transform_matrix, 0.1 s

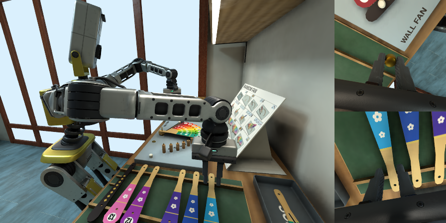R 531 -413 872, 0 0 -100, -94 33 0, 24. L 482 198 938, 0 0 -100, -100 6 0, 20. Base. Camera 389 -778 1186, 6 96 -27, 100 -7 -4
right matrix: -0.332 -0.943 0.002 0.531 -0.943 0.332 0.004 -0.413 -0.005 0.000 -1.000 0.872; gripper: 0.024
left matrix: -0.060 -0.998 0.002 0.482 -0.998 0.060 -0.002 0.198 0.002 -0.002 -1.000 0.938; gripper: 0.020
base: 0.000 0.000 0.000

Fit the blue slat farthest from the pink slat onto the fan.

right matrix: -0.331 -0.944 0.003 0.531 -0.944 0.331 0.004 -0.413 -0.005 -0.001 -1.000 0.868
left gripper: 0.000
